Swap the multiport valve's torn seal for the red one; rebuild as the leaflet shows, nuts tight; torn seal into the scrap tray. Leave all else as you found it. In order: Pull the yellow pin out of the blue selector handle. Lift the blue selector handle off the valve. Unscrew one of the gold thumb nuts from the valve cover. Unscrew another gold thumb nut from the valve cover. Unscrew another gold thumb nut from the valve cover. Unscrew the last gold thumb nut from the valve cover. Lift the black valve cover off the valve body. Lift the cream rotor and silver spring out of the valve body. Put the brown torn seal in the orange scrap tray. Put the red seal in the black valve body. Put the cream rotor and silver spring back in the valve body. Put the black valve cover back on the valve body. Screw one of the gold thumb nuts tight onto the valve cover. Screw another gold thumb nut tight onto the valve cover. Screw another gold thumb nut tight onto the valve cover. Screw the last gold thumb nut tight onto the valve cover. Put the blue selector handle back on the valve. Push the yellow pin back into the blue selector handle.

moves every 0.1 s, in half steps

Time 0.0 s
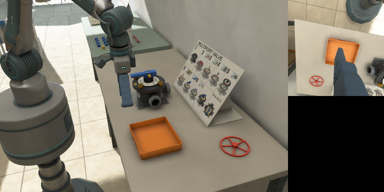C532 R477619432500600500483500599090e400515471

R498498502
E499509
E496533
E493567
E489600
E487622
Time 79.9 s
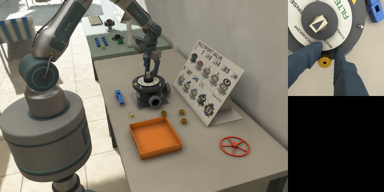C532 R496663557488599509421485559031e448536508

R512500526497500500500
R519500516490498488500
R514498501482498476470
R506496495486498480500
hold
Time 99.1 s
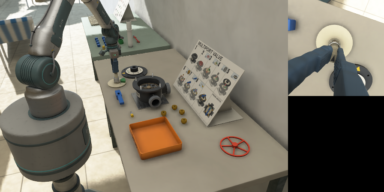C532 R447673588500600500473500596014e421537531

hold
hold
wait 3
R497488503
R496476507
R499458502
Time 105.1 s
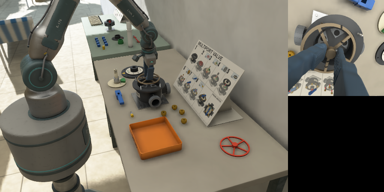C532 R496656534495598520475479595022e442525492

R505498397
R503500391498502500500
R501506389
R501514389
R502524391
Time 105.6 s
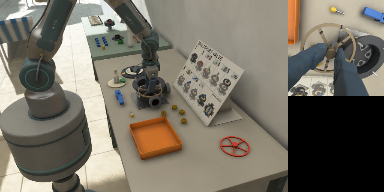C532 R498658505495598521476479595022e442522479

R502534393
R502540395
R501540397
R501538397
R501538397
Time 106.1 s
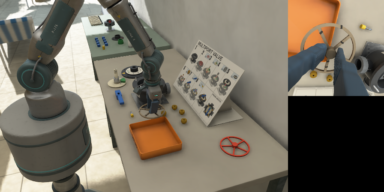C532 R499668481495598521476479595022e449525466

R501538397
R502536403
R501528423
R500520447
R498510473
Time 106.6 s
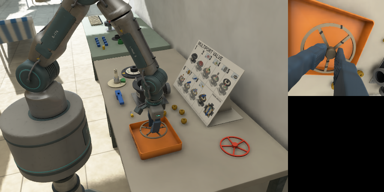C532 R500676458495598521476479595022e456531453

hold
hold
hold
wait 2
R499498504
R499498506
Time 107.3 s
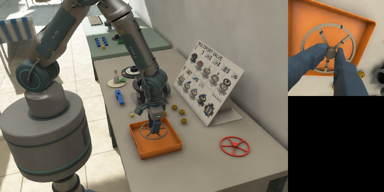C532 R500677457495598520476479595022e456531453

hold
hold
hold
R498512502
R498526502
R498536502
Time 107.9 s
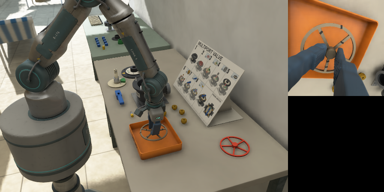C532 R500680458495598520476479595022e458533453

R498538500
R498536500
R498532502
R498522502
R498514502500500500510
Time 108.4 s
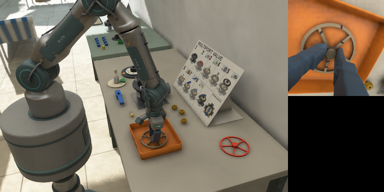C532 R500689458495598520476479595022e464540451

R498504502500500500504
hold
hold
hold
hold
R497488504
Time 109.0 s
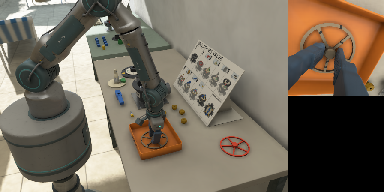C532 R500690458495598520476480595025e465540451

R499474504500500500503
R516460500500504500500
R539456496500508500500
R566460489500512500500
R587466485500516500500
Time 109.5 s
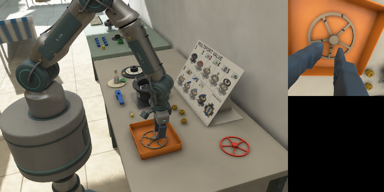C532 R508681457496598520481480596028e462537452

R596476482500518500500
R597488483500520500500
R599494483500520498500
R600498483500520498500
R601500484500518498500
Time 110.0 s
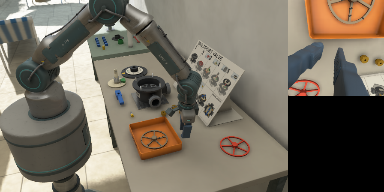C532 R533678452499598521497479598028e470547450

R601504482500518498500
R599506483500520498500
R599506483500520498500
R599504483500518498500
R599506484499518496500
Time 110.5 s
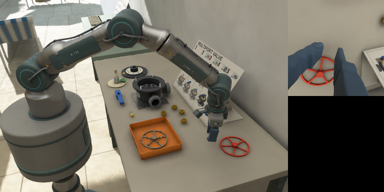C532 R563680447502598521516479597028e482567448

R597506483499518496500
R590506486499518498500
R570504489499514498500
R548502493499510496500
R523498498
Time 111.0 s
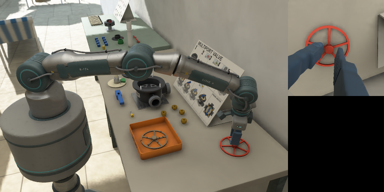C532 R585682443505598519529480594028e490596447

R503498501501502497500
hold
hold
hold
hold
R494496502
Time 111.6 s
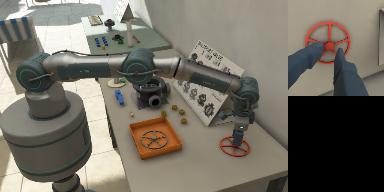C532 R586682443506598520530479593028e490598446

R493496503
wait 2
R494496502
hold
R495506504
R494522507
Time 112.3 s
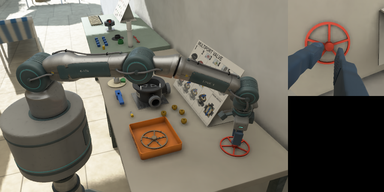C532 R586682443506598520530479593028e490598447

R494534507
R495534504
R496524500
R493514499
hold
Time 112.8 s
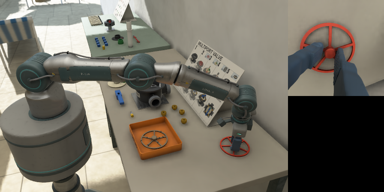C532 R586690443506598520530479593028e490603447

R494498501
hold
R494498502500500500497
R494498502
R494498502500500500487
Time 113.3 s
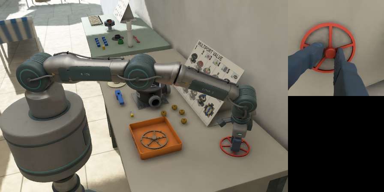C532 R586690443506598520530479593028e490604447

hold
hold
hold
hold
hold
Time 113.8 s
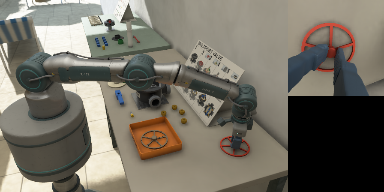C532 R586689443506598520530479593018e490604447

hold
hold
R494496502
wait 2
R494498502
R494498502500500500510
